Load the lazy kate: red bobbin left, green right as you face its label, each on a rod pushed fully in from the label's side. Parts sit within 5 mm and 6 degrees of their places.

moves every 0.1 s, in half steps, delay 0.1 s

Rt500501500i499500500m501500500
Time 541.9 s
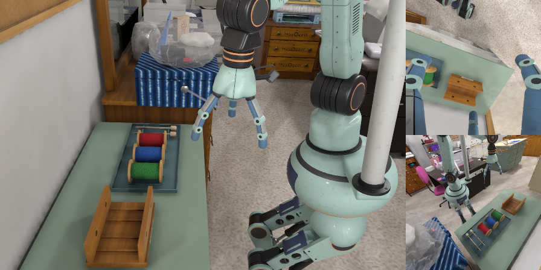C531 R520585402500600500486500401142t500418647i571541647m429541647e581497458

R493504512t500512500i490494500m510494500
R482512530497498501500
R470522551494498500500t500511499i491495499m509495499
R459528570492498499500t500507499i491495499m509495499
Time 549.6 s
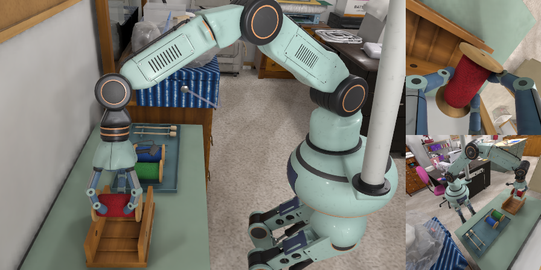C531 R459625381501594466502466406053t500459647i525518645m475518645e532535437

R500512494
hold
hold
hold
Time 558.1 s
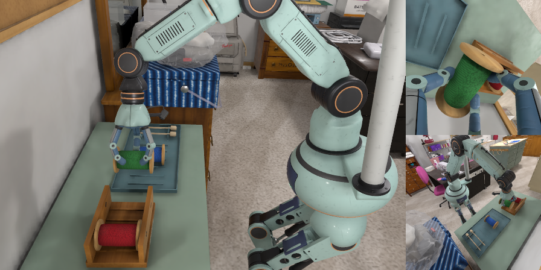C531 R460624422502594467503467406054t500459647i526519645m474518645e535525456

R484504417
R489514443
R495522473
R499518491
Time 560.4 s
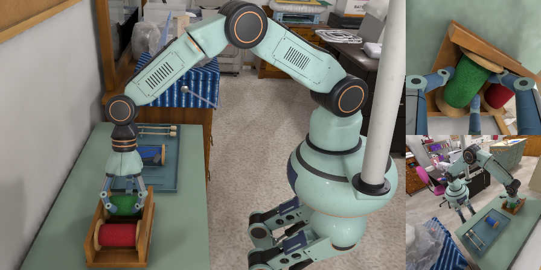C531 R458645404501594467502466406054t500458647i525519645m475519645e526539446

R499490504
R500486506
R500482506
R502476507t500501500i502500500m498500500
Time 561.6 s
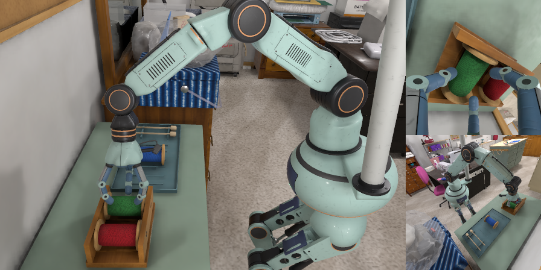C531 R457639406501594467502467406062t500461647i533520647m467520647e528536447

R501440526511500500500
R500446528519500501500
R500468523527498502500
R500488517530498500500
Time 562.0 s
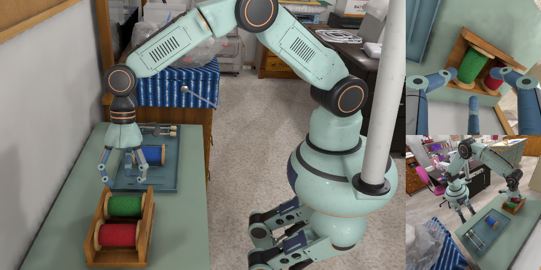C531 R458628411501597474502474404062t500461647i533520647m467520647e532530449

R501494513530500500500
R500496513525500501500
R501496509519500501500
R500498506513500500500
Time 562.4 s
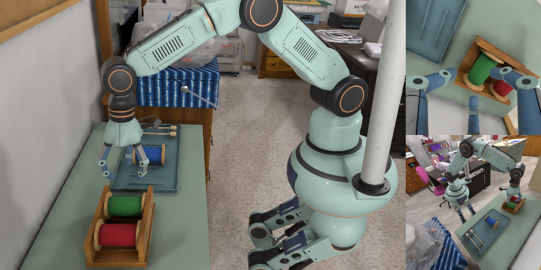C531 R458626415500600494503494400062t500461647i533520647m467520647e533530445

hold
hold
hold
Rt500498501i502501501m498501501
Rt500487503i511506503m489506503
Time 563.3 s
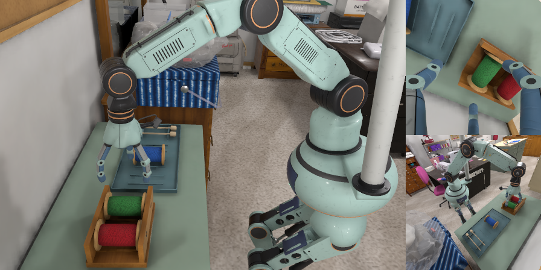C531 R457625416500600500503500400121t500430650i558534650m440535650e533530444

Rt500490497
Rt500494498m497501499
Rt500497499
R503500510t500512501i491495500m508495500
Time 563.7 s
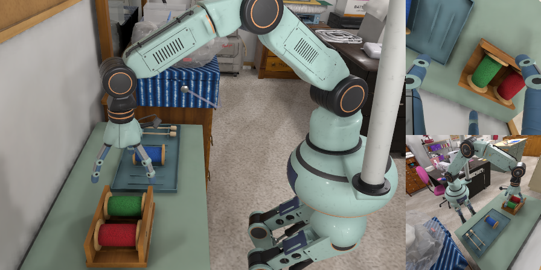C531 R457625416500600500503500400142t500417646i570541647m429541647e533530444

R505504532t500514501i490494500m510494500
R504504551t500512500i490494500m509495500
R506506564t500507499i491495499m508495499
R506506570t500505499i490494499m509495499
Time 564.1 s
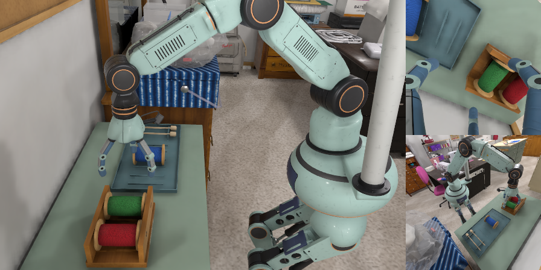C531 R458626424500600500503500400123t500431647i560535647m439535647e534528447

R506506570t500505500i490494500m509495500
R508506571t500506500i489494500m510494500
R506506569t500507500i489493500m510494500
R506506569t500508500i489494500m510494500
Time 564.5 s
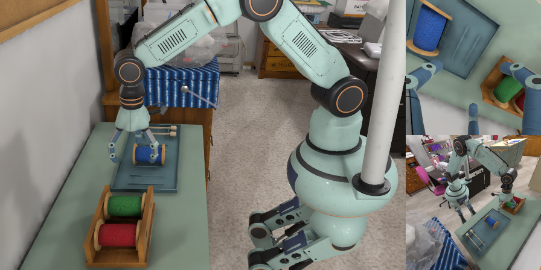C531 R460627440500600499503499400100t500438647i547527646m451528647e535525454

R506506569t500508500i489494496m510494499
R506506570t500508500i489494492m510494495
R507506573t500509500i488493487m510494491
R508506569t500509500i490494490m512493487
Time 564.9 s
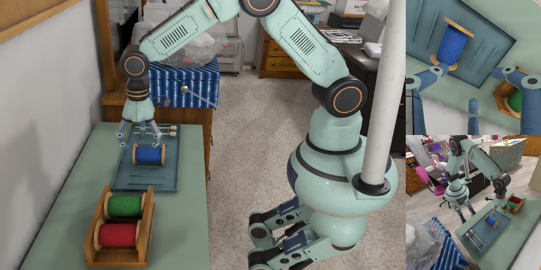C531 R461629455500600499503499400072t500448647i533519641m463521644e536524460

R506506570t500512495i491495494m510494491
R506506570t500512491i491495498m510495495
R508506571t500512488i495497499m509495498
R508506571t500512490i495497499m506497499
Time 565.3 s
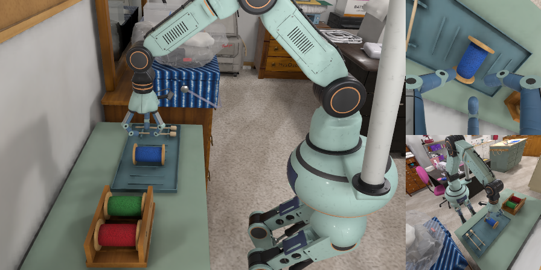C531 R462630470500600499503499400044t500463640i522513633m476514634e536523467

R508508571t500509494i496497500m505497499
R506508570t500507498m504498500
R506506570t500505499m503498500
R506506569t500505500
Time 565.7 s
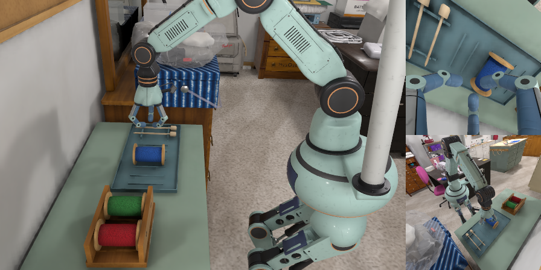C531 R464632486500600499503499400029t500474633i518510633m482510633e536524473

R508506571t500503500
R506506570t500503499i497498498m503498498
R506506570t500503500i499500500m501500500
R506506569t500502499i498499499m502499499
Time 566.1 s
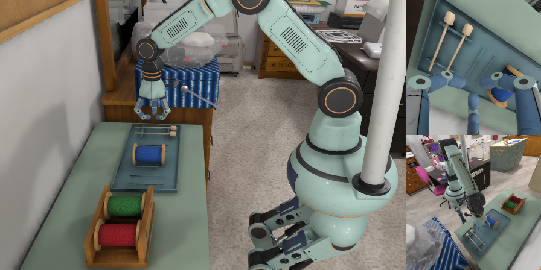C531 R465633501500600499503499400023t500478632i516509632m484509632e536525480

R508506571t500502501i501501501m499501501
R506510569
R507518567
R505524555t500501500
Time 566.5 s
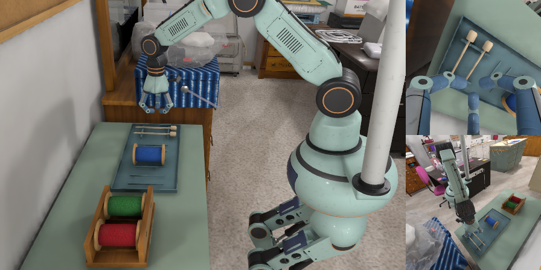C531 R466635516500600499503499400022t500480633i516509633m484509632e535529487

R503532531
R500532513
hold
R500504500
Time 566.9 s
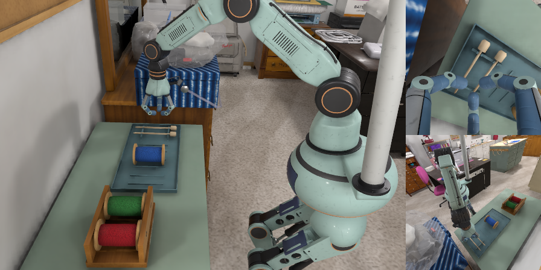C531 R467641523500600499503499400022t500481633i516509633m484510633e533533491

hold
hold
R502524501
R504550501
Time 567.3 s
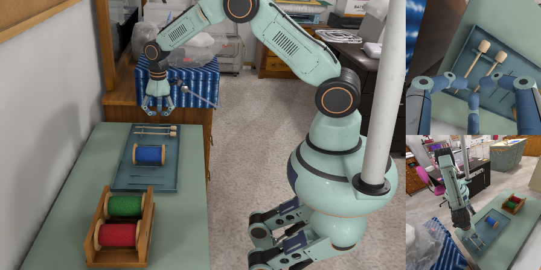C531 R467642523500600500503500400022t500481633i516509633m484510633e533533492

R504564501
R504564501
R502552501
R500538500
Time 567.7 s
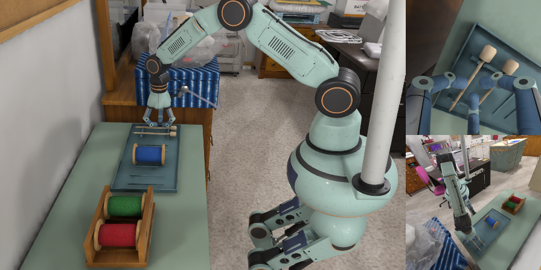C531 R467655523500600500503500400022t500481633i516509633m484510633e530539493

R500520500
hold
hold
Rt500505500i495498500m504497500
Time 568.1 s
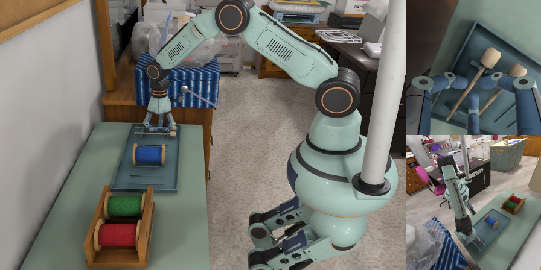C531 R467659523500600500503500400022t500481633i516509633m484510633e528542494

hold
Rt500505500i495497500m504497500
Rt500504500i495497500m505497500
Rt500504500i496497500m505498500
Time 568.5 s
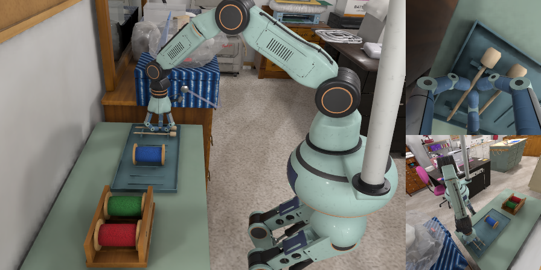C531 R467659523500600500503500400012t500486633i512507633m488507633e528542494

Rt500502500i495497500m505498500
Rt500499499i495497499m505497499
Rt500499499i495496499m505496499
Rt500502499i499498499m501499499
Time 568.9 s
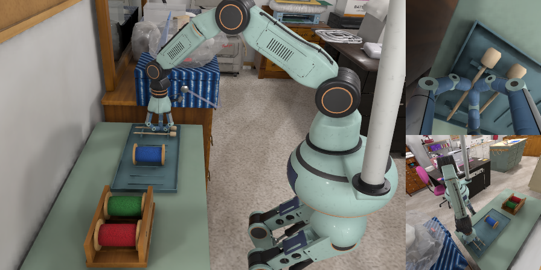C531 R467659523500600500503500400005t500487633i507505633m493505633e528542494

Rt500505498i497498497m503498497
hold
hold
hold
R501478498
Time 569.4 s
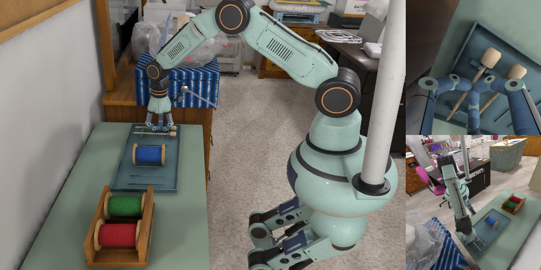C531 R467659523500600500503500400003t500488633i507505633m493505632e528542494

R500452494
R506430479
R512424457501500498500
R520442430
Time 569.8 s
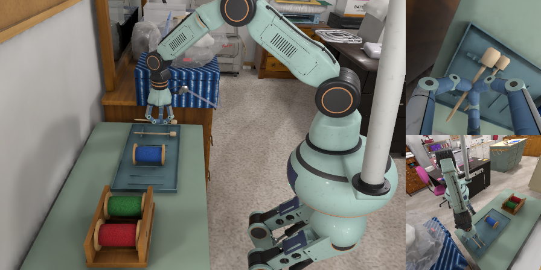C531 R468647520500600500503500400003t500488633i506505633m493505632e531536492

R525468409
R528486397i497497497
R528494395
R530498396499500497500
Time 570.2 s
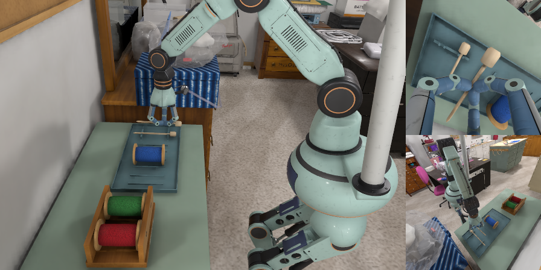C531 R474641500500600501503501400003t500488633i506505633m493505632e537524482

R530500396
R530500396
R530500396
R530500398
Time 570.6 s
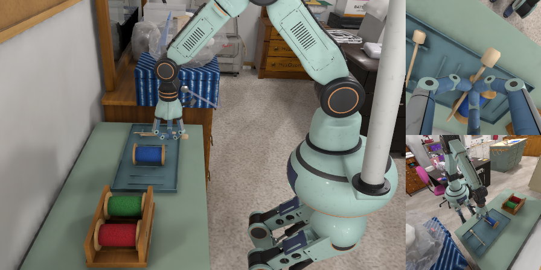C531 R481641477501600501503501400003t500488633i506505633m493505632e541518472

R530498398499500497500
R530498398
R530498396
R530500396
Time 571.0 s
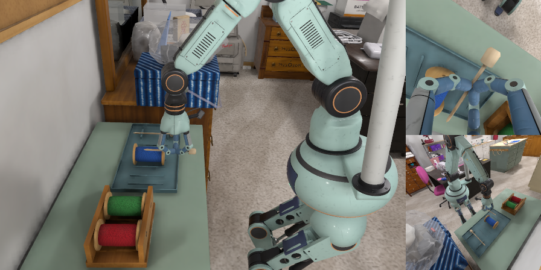C531 R488641455502600501502501400003t500488633i506505633m493505632e545515462

R529500400
R528500397
R530500398499500497500
R530500398
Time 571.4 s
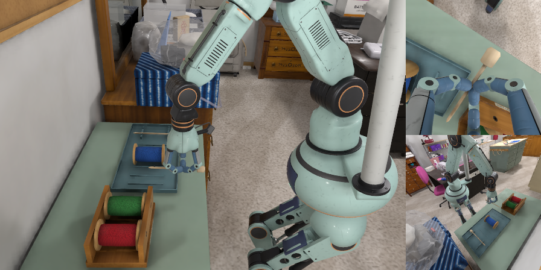C531 R494641432502600501502501400003t500488633i506505633m493505632e547514453

R528500397
R530500398
R530500396496500499500
R528500395
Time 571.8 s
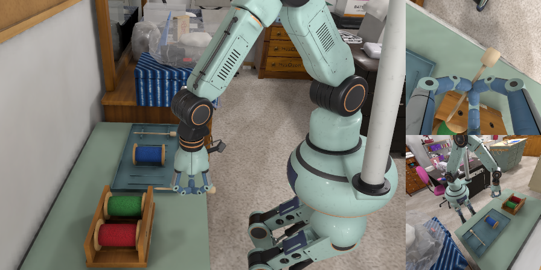C531 R501641410503600501502501400003t500488633i506505633m493505632e548515443

R525504398499500497500
R510518405
R492534418
R483538442
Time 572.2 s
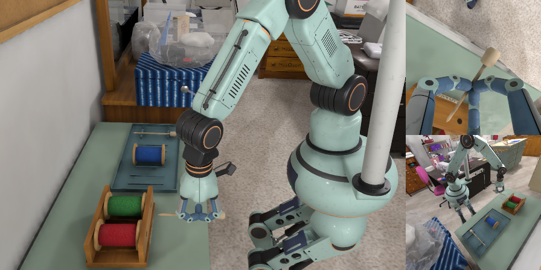C531 R505643389504600501502501400003t500488633i506505633m493505632e548519432

R482530468
R488516487
hold
hold
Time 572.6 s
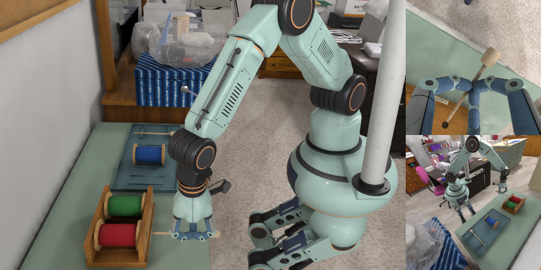C531 R502648382504600501502501400003t500488633i506505633m493505632e544526426

hold
R498500499
R494502498
R490502498501500498500
R488502498
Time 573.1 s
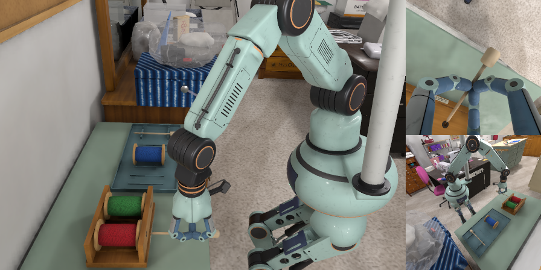C531 R501649382504600500502500400003t500488633i506505633m493505632e544527425

R488500498
R489500500
R487500500
R487500500
